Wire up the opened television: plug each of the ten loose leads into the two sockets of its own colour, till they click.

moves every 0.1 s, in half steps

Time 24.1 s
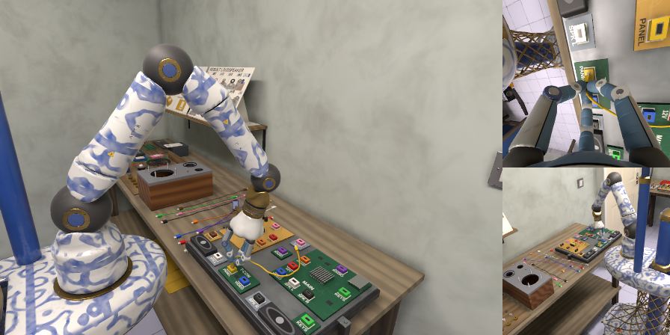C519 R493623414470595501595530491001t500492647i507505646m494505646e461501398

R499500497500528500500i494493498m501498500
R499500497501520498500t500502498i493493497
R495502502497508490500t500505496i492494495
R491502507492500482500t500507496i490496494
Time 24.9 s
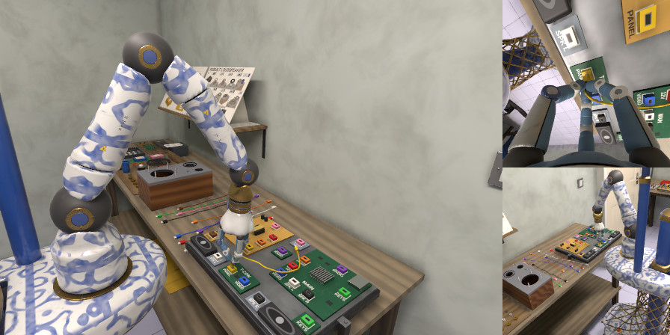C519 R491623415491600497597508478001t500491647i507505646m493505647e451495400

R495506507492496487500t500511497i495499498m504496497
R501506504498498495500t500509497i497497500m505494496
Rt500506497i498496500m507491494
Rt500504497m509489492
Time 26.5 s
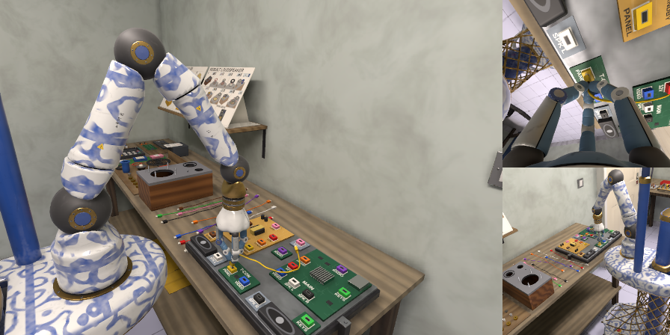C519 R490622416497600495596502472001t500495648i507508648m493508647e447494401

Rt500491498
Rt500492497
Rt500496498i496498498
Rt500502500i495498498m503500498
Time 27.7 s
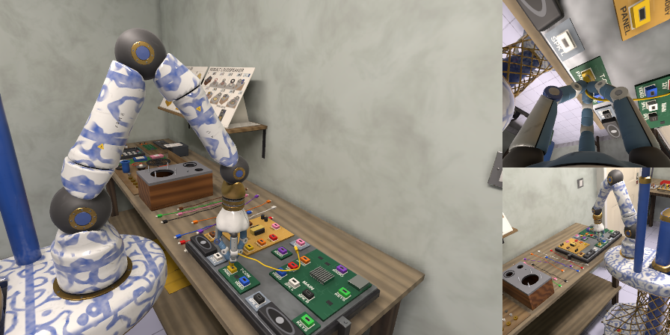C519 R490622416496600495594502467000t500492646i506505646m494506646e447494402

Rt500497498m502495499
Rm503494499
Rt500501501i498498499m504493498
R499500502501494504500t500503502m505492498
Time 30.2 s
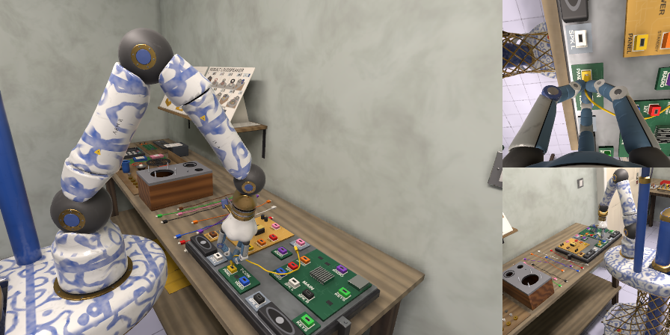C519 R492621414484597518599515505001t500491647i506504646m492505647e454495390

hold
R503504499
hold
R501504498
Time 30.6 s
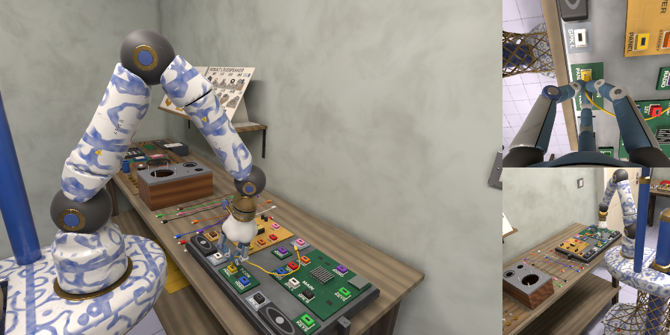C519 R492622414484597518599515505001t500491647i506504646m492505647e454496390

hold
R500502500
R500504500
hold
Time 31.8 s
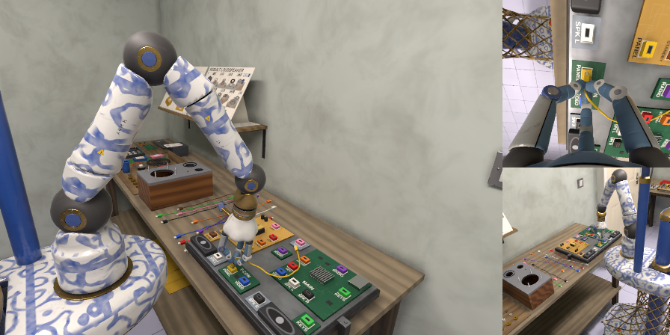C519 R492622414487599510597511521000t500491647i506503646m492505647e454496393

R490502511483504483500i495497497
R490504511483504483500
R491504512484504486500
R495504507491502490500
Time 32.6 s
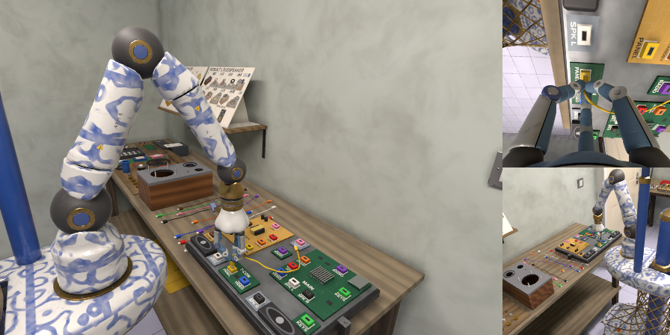C519 R491622416501600497598500518000t500491647i505503645m492504647e447493399

Rt500505497i497497498
Rt500506497m505498498
R498506499t500507496m507496496
Rt500508496m509495495
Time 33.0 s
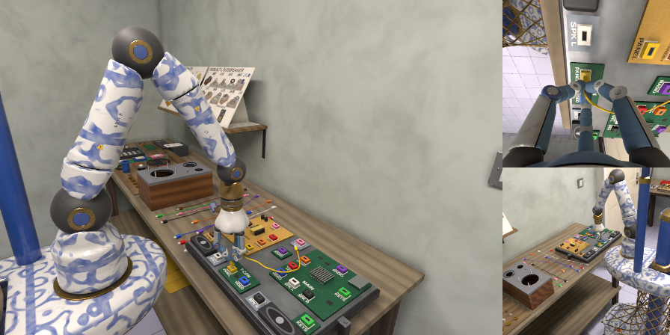C519 R491622416501600497598500518000t500491647i505503645m492505646e447493399

R498506499i498497499m511494494
R498510499t500509496i498497500m513493493
R498512499m514492492
R498514499t500509496i499496501m515491491
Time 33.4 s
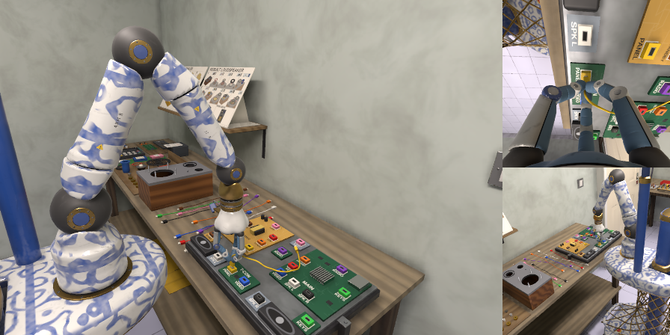C519 R491623416501600497598499518000t500492647i505503645m493504646e447493400

R499518502t500510496m515490490
R499520502
R498522499t500501499i501500500m502499498
R498522499m502499499
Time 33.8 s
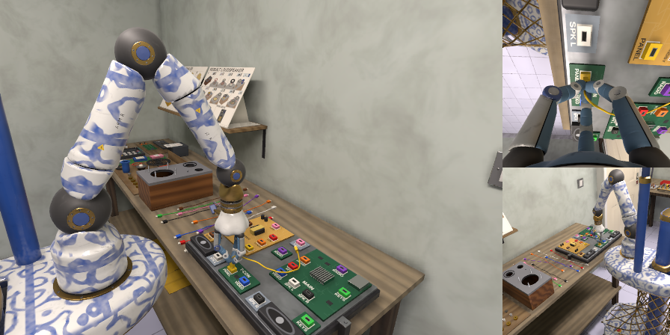C519 R491624416501600497598499517000t500492647i505503645m493504646e448494400

Rt500501498i502500500
Ri503500501
Rt500503499i503499503
Rt500504500i504499504m502499499
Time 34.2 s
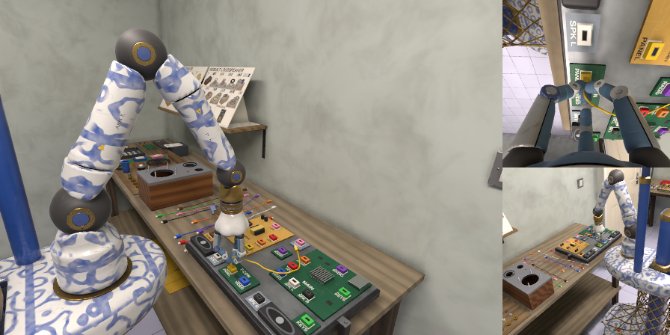C519 R491624416501600497598499517000t500491646i505503644m492504646e448494400

Rt500505500i500497501
R499512502t500506500i500497501
R500508500i500496501m502499499
R502504501i500495501
R503500499t500505498i502494501
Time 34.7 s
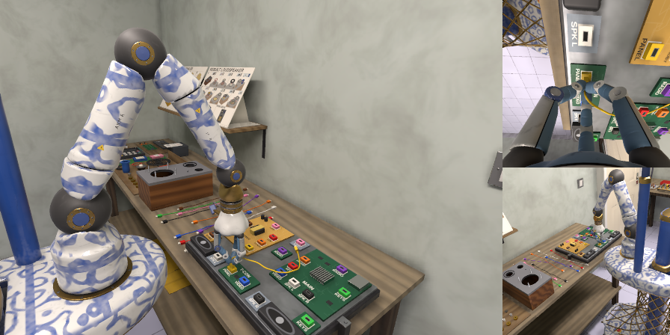C519 R490624416501600497598500518000t500492648i504504645m491506647e448494400

R503500499t500504496i503493501
Rt500502496i502497500
Ri500501499
Rt500502498i499503499
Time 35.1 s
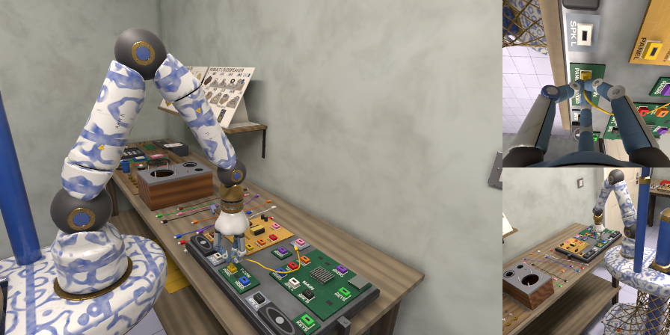C519 R491624416501600497598500518001t500490647i506500646m492505646e448494400

Rt500494499
Rt500494499
Rt500494499
Rt500493500i497502500
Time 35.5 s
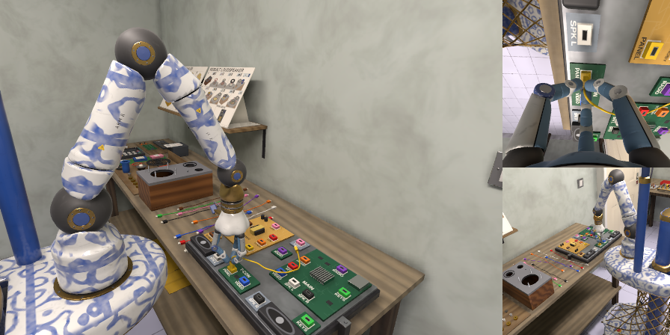C519 R491624416501600497598500517004t500484646i507502646m492504646e448494400

Rt500491500i496503499
Rt500490500i495504499
Rt500489501i495505499
Rt500492501i495504499
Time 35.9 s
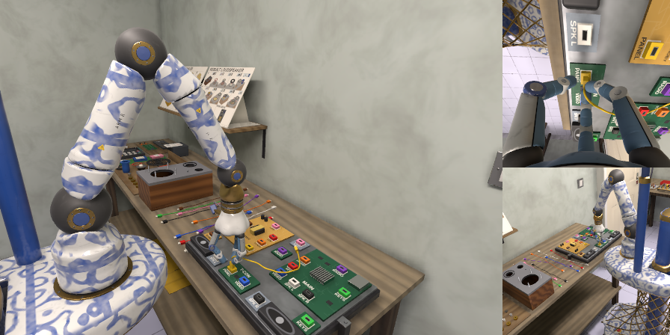C519 R491624416501600497598500517012t500473646i505505645m492504646e448494400

Rt500495501i496501499
Ri499498499
Ri501498500
Ri501497500
hold
R499500502
R497492508i501497499
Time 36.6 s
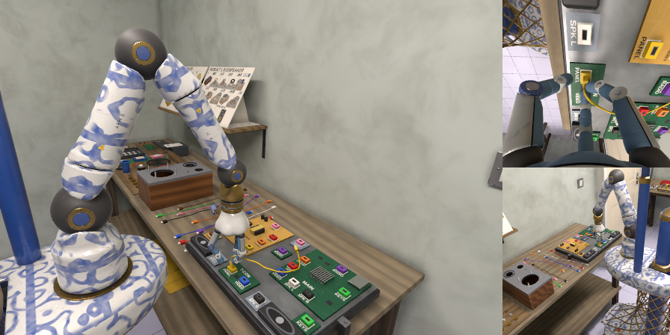C519 R491624416501600497598500517015t500468647i505504646m492504646e448494400

R497484514
R499482521506496500500i499499499
R498482529516490502500i499501500
R496484535533482503500
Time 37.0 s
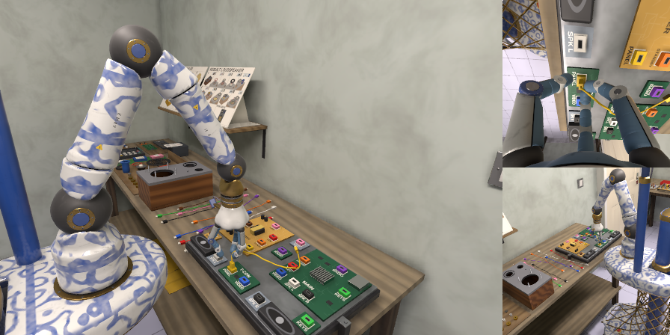C519 R490620421500600502598499521017t500468647i505502645m488505648e446493398

R495488538548476503500
R496488541558472500500
R497488544561468497500
R496490545560470492500
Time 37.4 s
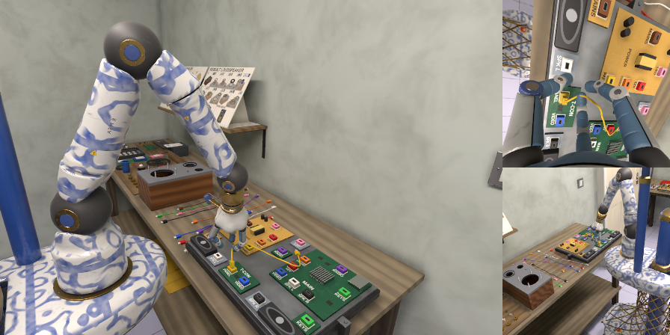C519 R489618430495592540592488538025t500468647i505503645m476501650e451494384

R496490547559474490500
R494492540553478489500e554544409
R495494532542484490500e548546420
R497494526528490493500
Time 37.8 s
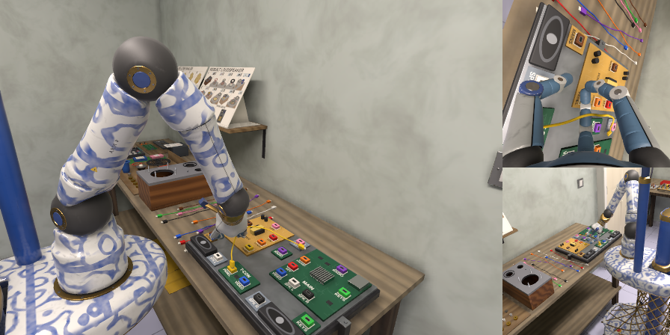C519 R488616440492571570584466543015t500468647i506503645m492503646e462502367

R496496524514494497500
R496498516506498500500
hold
hold
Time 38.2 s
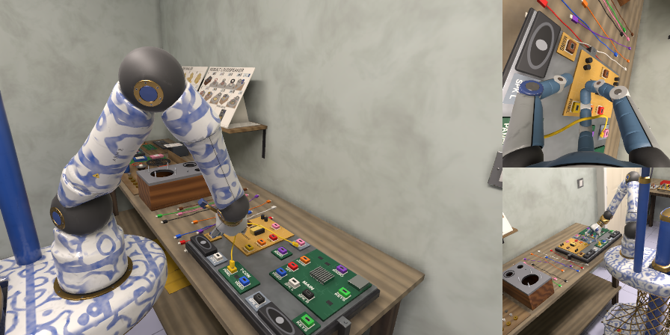C519 R487615443491566575582463543015t500468647i506503645m492503646e464504364

hold
hold
hold
hold
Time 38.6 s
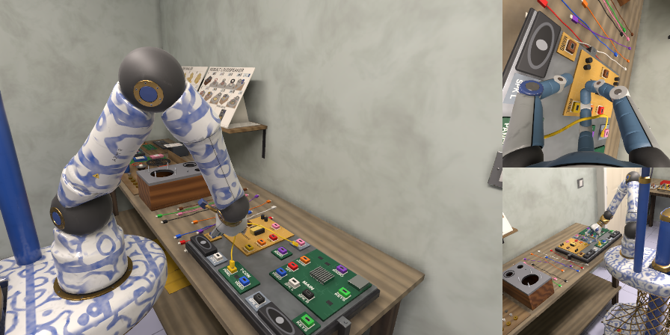C519 R487615443491566575582463543015t500468647i506503645m492503646e464504364

hold
hold
hold
hold
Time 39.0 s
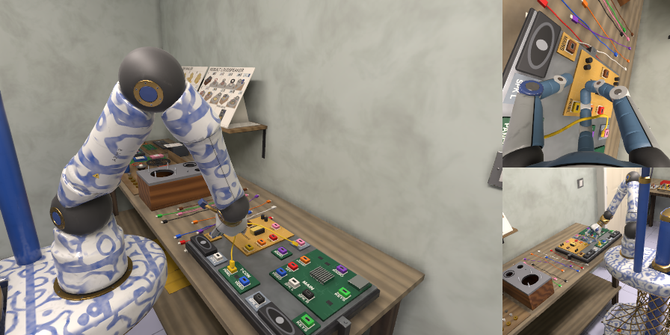C519 R487615443491566575582463543015t500468647i506503645m492503646e464504364

hold
hold
hold
hold
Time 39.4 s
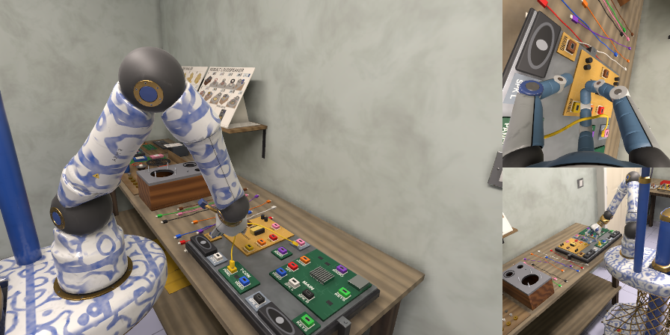C519 R487615443491566575582463543015t500468647i506503645m492503646e464504364

hold
hold
Rt500509500
Rt500506503
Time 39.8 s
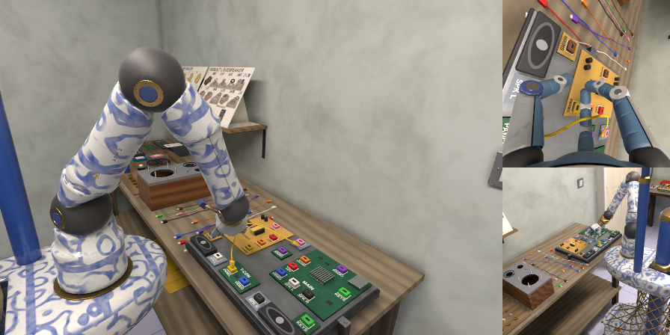C519 R487615443491566575582463543014t500470647i506503645m492503646e464504364

Rt500506503
Rt500507502
Rt500511499
Rt500513498
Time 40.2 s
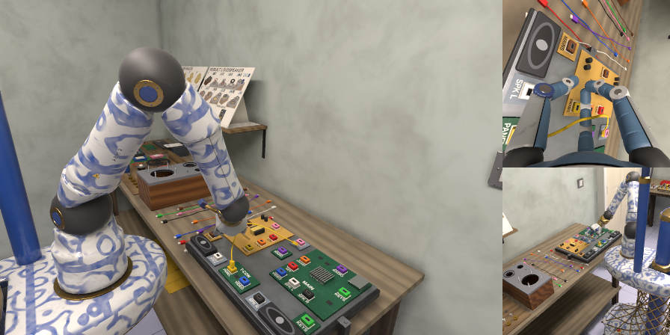C519 R487615443491566575582463543007t500480649i506503645m492503646e464504364

Rt500512497
hold
hold
hold
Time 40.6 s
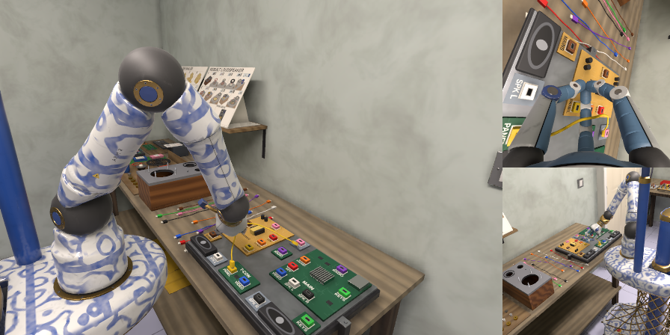C519 R487615443491566575582463543001t500491647i506504646m492504646e464504364

Ri506503500m503499500
hold
Ri506503500
Ri506504500
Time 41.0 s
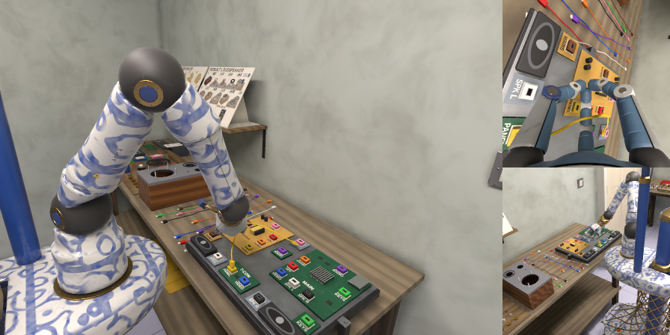C519 R487615443491566575582463543003t500491647i511506645m493503646e464504364

Ri507504501
Ri508505501
Ri507504501
hold
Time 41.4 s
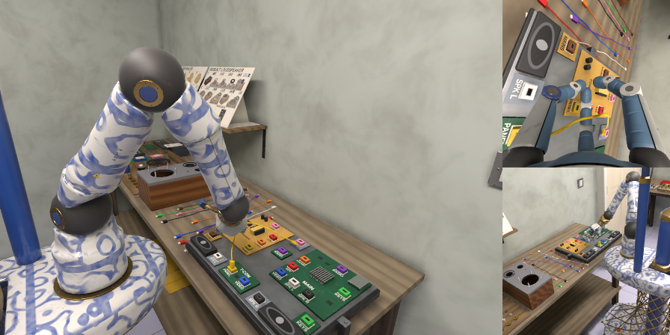C519 R487615443491566575582463543008t500491647i518510646m493503646e464504364

hold
hold
Rm501500499
R498494506
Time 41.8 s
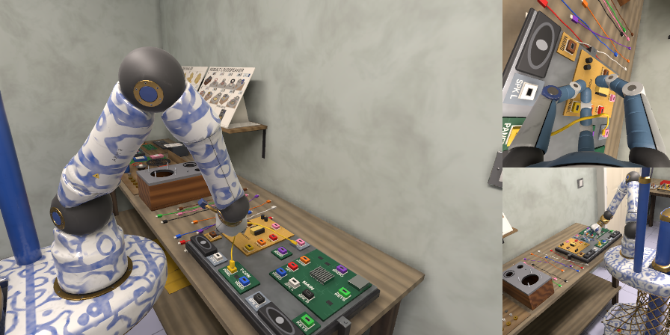C519 R487615443491566575582463543011t500491647i521512647m493503646e464504364

R496484516503500499500
R497474526504500499500
R497470533508500501500
R495468543510500502500
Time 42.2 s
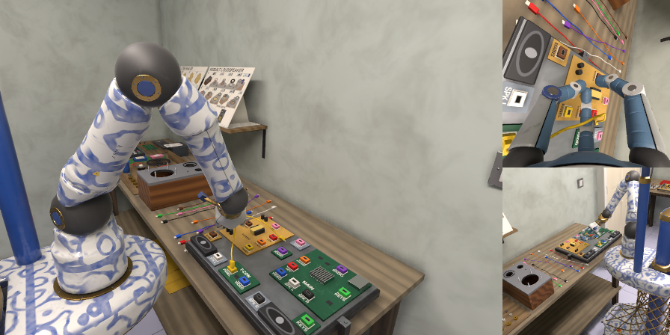C519 R486611447491564576582462542011t500491647i521512647m493504646e463502366

R494466551510500502500
R493466559508500501500
R494470564506500500500
R492478563
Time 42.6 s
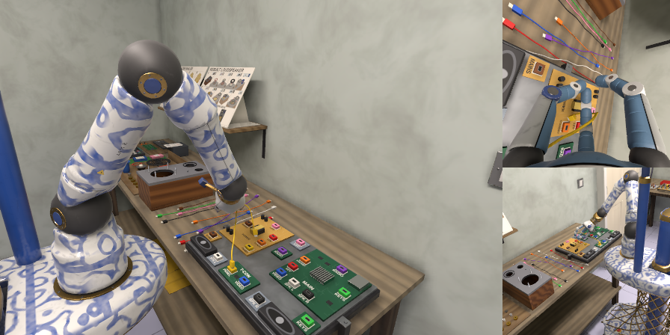C519 R485603461491559580583460539011t500491647i521512647m493504646e463502369

R494486557
R495492549
R496496541
R496498535
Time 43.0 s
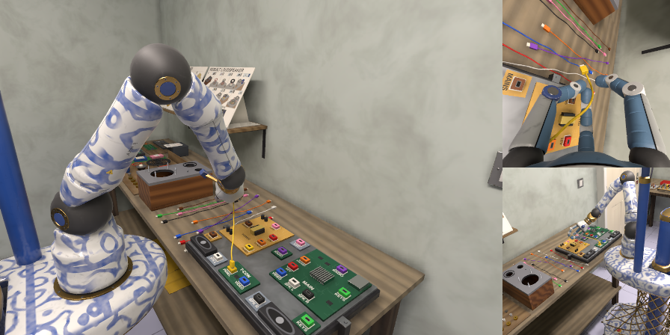C519 R483601472490559580583460539011t500491647i521512647m493504646e465503374

R497500526
R498500516
hold
hold
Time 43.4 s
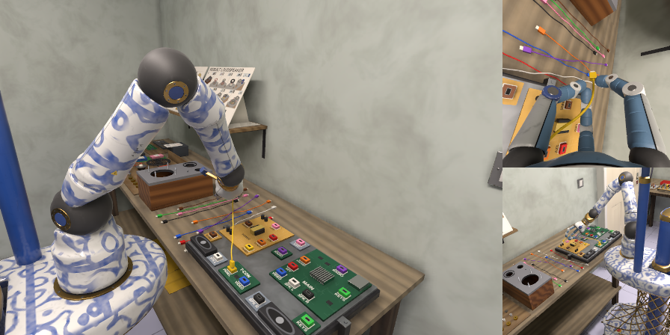C519 R483601476491559580583460539011t500491647i521512647m493504646e467504376

hold
hold
hold
Ri494496500
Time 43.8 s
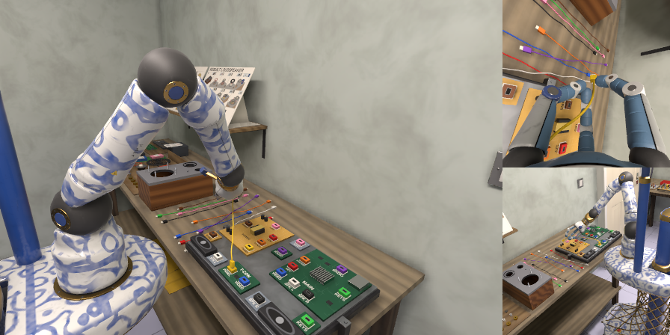C519 R483601476491559580583459539011t500491647i521512647m493504646e467504376

hold
hold
hold
hold
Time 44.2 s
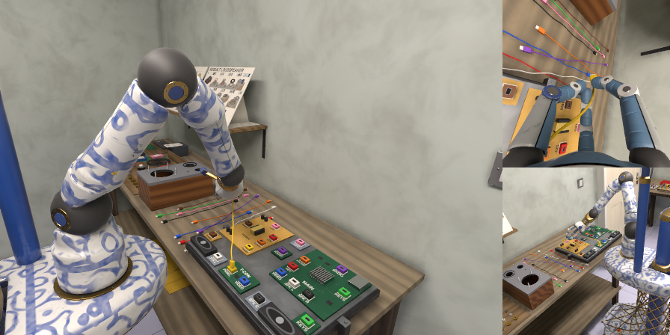C519 R483601476491559580583459539007t500491647i516509647m493504646e467504376

hold
hold
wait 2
Ri506504500
hold
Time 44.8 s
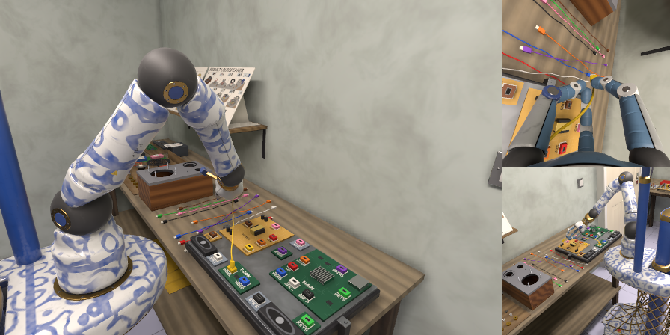C519 R483601476491559580583459539007t500491647i516509647m493504646e467504376

hold
hold
hold
hold
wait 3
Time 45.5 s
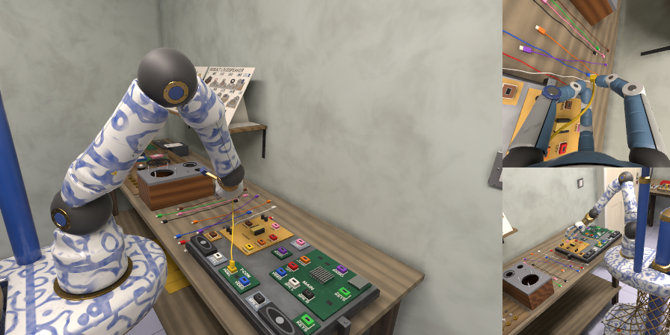C519 R483601476491559580583459539011t500491647i521512647m493504646e467504376

R505498504499508485500
R505498504497514473500e480486501
R498504499491518467500
R499502504489522460500
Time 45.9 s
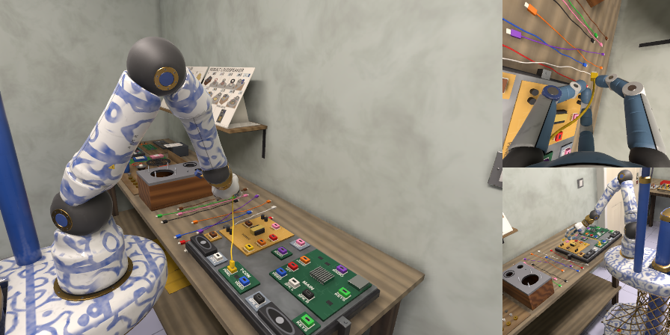C519 R484602477511562578577445533011t500491647i521512647m493504646e461499380

R505496504492524459500
R506492500494518470500
R505496498495510483500
R503500499495508490500
